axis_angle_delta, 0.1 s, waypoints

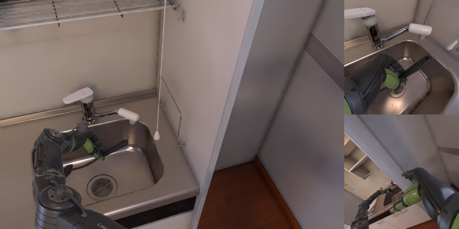R 326 -73 1305, -27 93 -24, 95 29 8, 96, tips 15 -12 123, 21 106 124, 4 106 125, -13 107 122, -28 104 102. L 396 650 881, 15 -61 -77, -88 -44 17, 13, tips 14 -30 124, 18 -59 126, 3 -58 126, -12 -52 122, -28 -88 110. Camera -163 206 1879, 62 23 -75, 42 -90 7

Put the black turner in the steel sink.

right position: 0.0 0.0 0.0; rotation: 0.81 -0.49 0.32 0.1
left position: 0.3 -0.3 -7.2; rotation: 0.50 0.43 -0.75 6.3; gripper: 0.0; thumb: 0.2 -2.8 -1.1; index: 0.2 2.0 -0.8; middle: 0.1 1.0 -0.5; ring: 0.0 0.1 0.0; little: 0.0 -0.1 0.0
